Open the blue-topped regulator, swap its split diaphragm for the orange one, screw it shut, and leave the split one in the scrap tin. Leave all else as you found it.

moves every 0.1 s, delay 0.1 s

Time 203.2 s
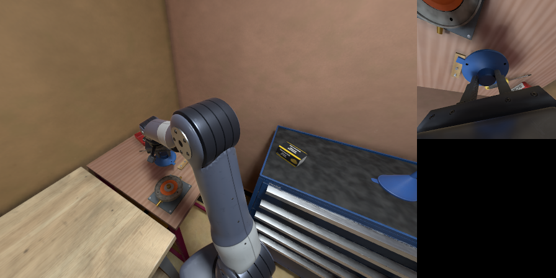C540 R445633373493595532402500478038e500537298

R516495451500495500500
R516496451500495500500
R515498454499495500500
R514500458499495500500
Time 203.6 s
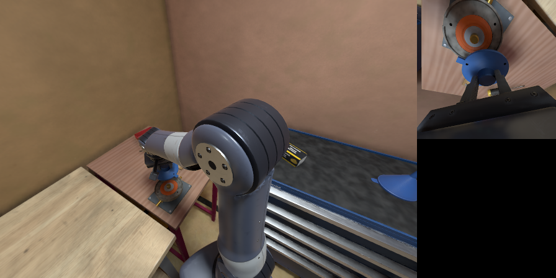C540 R451630352490594532404500470038e511531283

R511505469
R506508484
R502507493
hold
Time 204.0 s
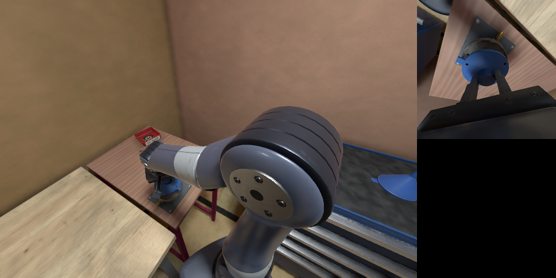C540 R456632338489595531406500466038e518529276

R501500500500499500500
R501499501
hold
hold
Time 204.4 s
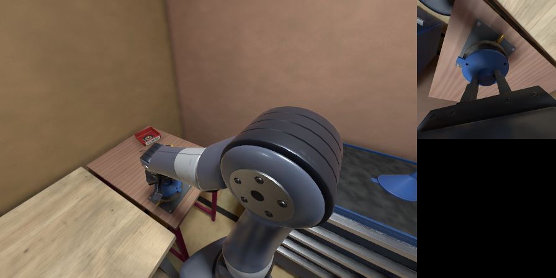C540 R456633338489595530406500465038e519529276

hold
hold
hold
R500500501
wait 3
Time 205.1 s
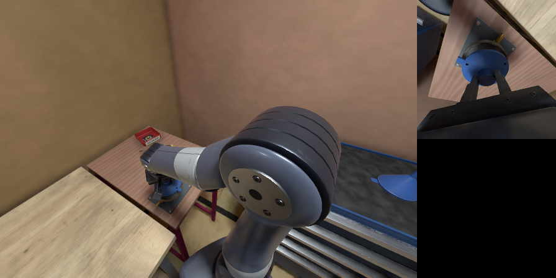C540 R456633338489595530406500465038e518529276

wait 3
R501500500
R501502499500501500500
R501504499
R501504498
R501504498
R501504499500501500500
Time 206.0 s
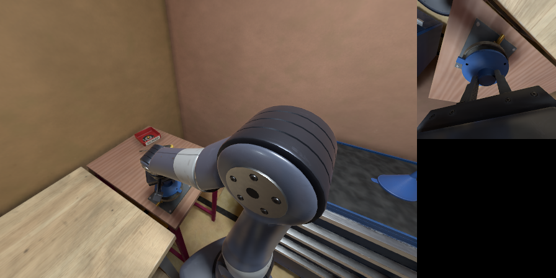C540 R456634338489595531406500466038e518529276

R500504500
R500504500
R501504500
R501504500
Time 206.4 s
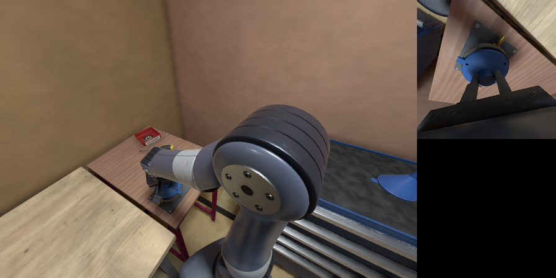C540 R456636337490595531406500467038e516530277

R501503500
hold
hold
R501500500500500500515
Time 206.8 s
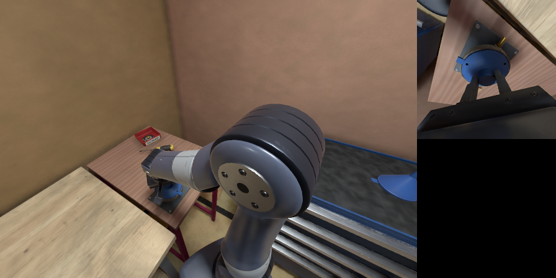C540 R456638337490595531406500467038e516530278

hold
hold
hold
hold
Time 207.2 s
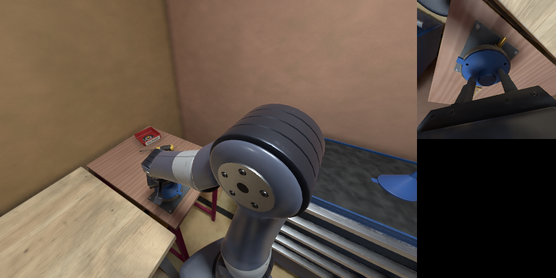C540 R456638337490595531406500467053e516530278

hold
R500490500
R501480501
R504475509499502501500
R507478519497504501469
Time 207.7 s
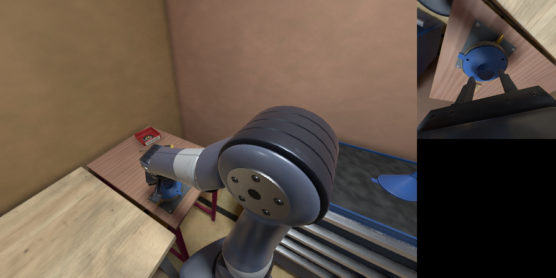C540 R456632338489595531405500467053e518529276

R509490528494508501500
R510503533492512501500
R511513538492514500500
R513516541492514500500
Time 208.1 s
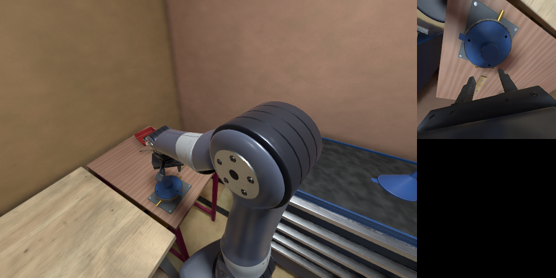C540 R459630351492597523402496481053e516530280

R513518543492514500500
R513517541493514500500
R512517542493514499500
R513517542493514499500
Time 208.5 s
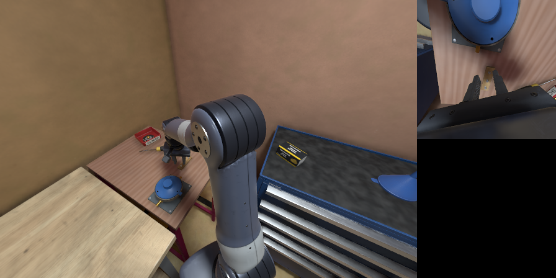C540 R465637369496599512400495503026e507535297

R512517539493514499500
R511514535494512499500
R509511528495509499500
R506507518497506499500
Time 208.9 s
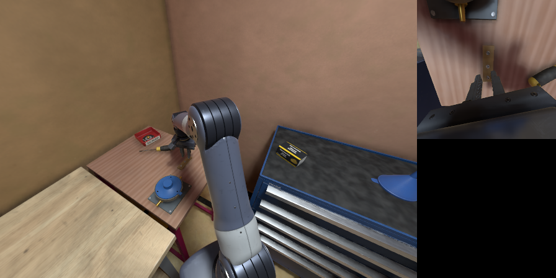C540 R469645385499600502403499522022e503543315

R503503508499504499500
hold
R501499500
hold
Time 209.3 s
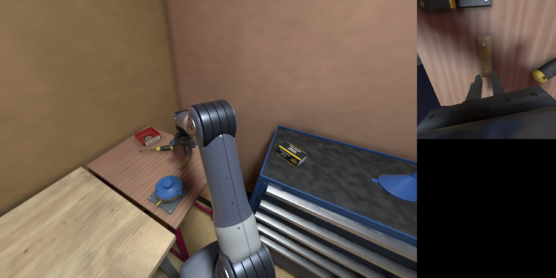C540 R470646389500600500404500527022e502547320

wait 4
R500499498
hold
hold
hold
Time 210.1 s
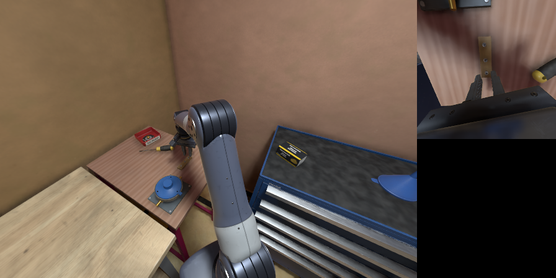C540 R470646389500600500404500527022e502547320

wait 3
R501505500
R501511500
R501513500
R501511500
R501506499
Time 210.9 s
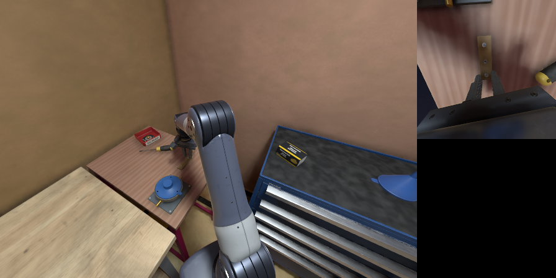C540 R470650389500600500404500527022e501548322

hold
R501499499
R501499500500500500478
hold
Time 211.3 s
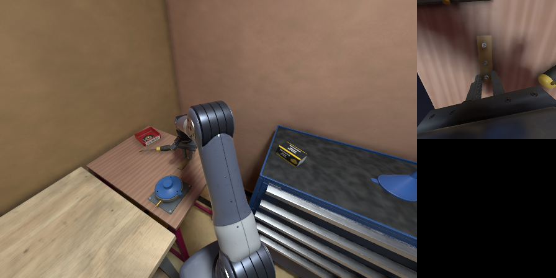C540 R470652389500600500404500527022e501549322

hold
hold
hold
hold
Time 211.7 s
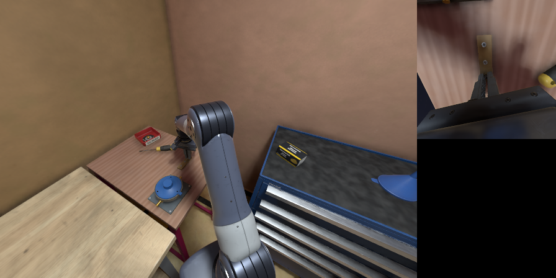C540 R470652389500600500404500527007e501549322

R501496499
R501491499
R501487499
R500484497500499500500
R495478485500497500500
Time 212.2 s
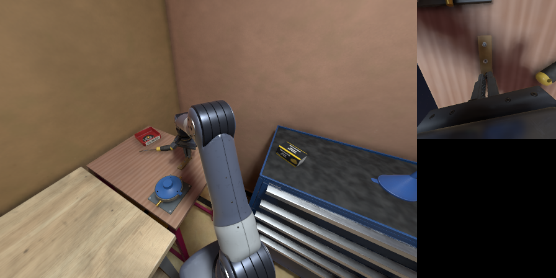C540 R470649389500600500404500527007e502548321

R490473471500495500500
R486475460500492500500
R484481454500490500500
R483486452500490500500
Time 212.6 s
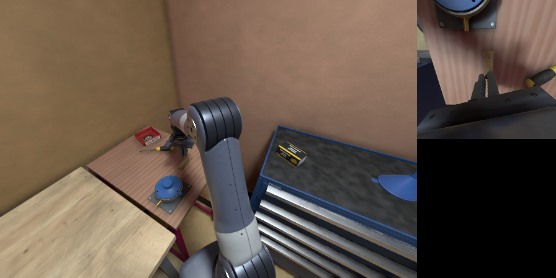C540 R466639378500600500402500519007e503541311

R484487452500490500500
R484489454499489501500
R485493458499490501500
R490500470499494500500
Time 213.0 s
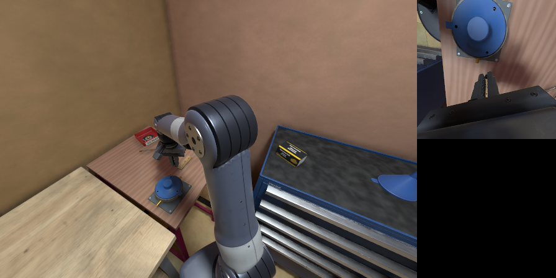C540 R459633358500600501400500504007e505535297

R495506484
R498505493
hold
hold
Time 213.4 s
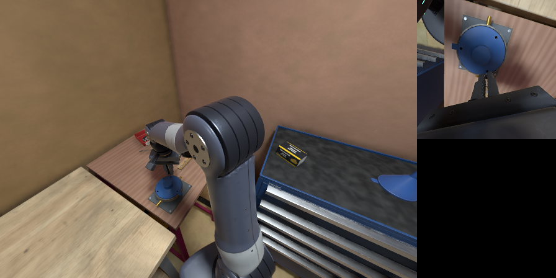C540 R456634349500600500400500498007e505534293

hold
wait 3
R501500501
hold
hold
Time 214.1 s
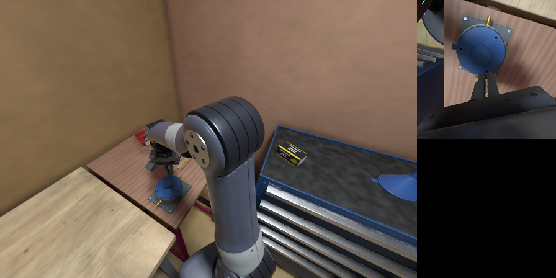C540 R456634349500600500400500498007e505534293

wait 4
R500501499
R500503499
R500504500
R501504500
R501504500
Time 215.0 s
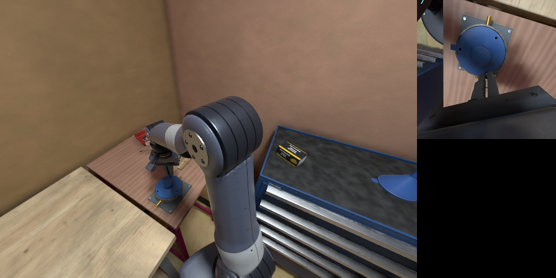C540 R456636349500600500400500499007e505534294

R500504500
R500505500
R501505500
R501504500
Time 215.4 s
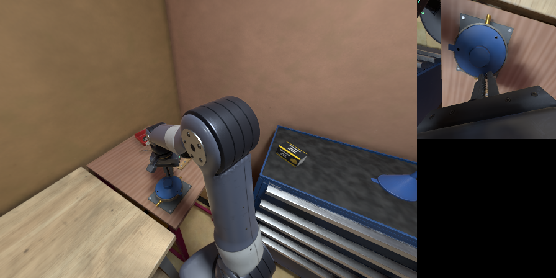C540 R456638349500600500400500499007e504534294

R501504500
R501505499
R501505499
R501503500
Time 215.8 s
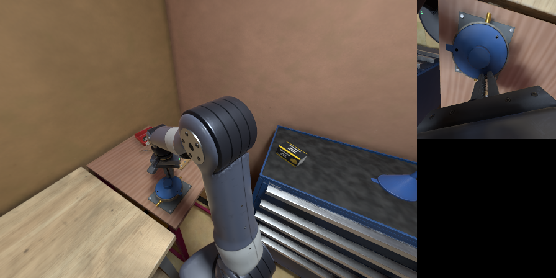C540 R456640349500600500400500499007e503535295

R501499500
hold
hold
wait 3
R501499500500500500514
